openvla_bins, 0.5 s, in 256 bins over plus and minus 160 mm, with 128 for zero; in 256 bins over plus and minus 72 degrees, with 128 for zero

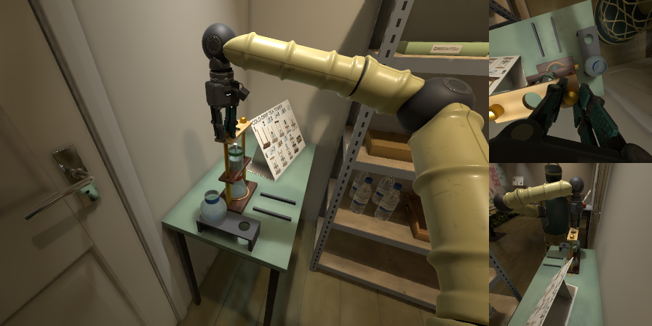R -60 -95 604, 0 84 55, -80 32 -50, 23. Head -3 33. Camera 1274, 0 -84 -54

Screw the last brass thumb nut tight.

128 128 128 128 212 182 0 128 128
